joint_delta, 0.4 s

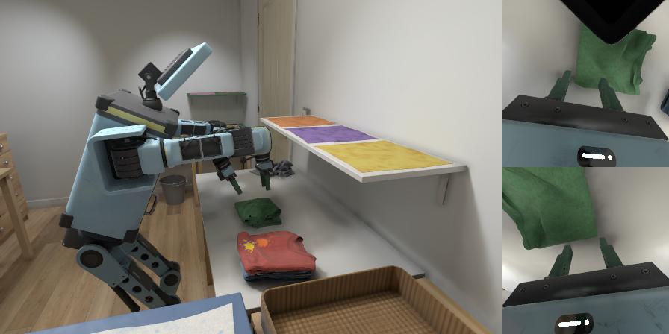R joints 119 -4 -106 66 -87 80 -113, 549 49 94, 11 -10 -99, -5 99 -10, 51. L joints 105 25 -95 128 50 -90 108, 419 45 92, 44 -8 -89, 5 -99 11, 52. Torso joints 420. Base. Camera 232 -1105 598, 20 92 -33, 98 -21 -1

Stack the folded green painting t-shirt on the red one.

R484487492476498500476500 L477499496484486515508500
